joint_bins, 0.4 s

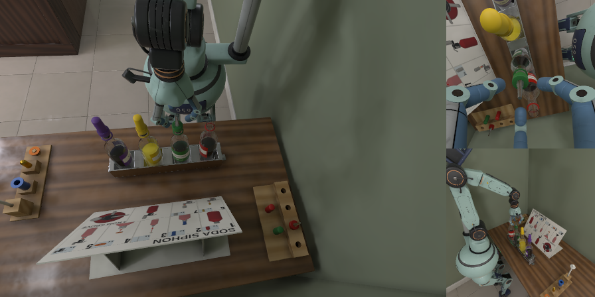R joints 7 -16 132 1 55 -143, 267 -35 308, 1 0 -100, -71 71 -1, 49, tips 0 -32 146, 29 17 146, -27 16 146. Torso joints 263. Base. Camera 613 -6 811, -43 15 -89, 12 99 10

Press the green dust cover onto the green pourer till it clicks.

127 108 127 136 125 130 93 128 127 129 128 128 128 128 128 128 128 128 128 128
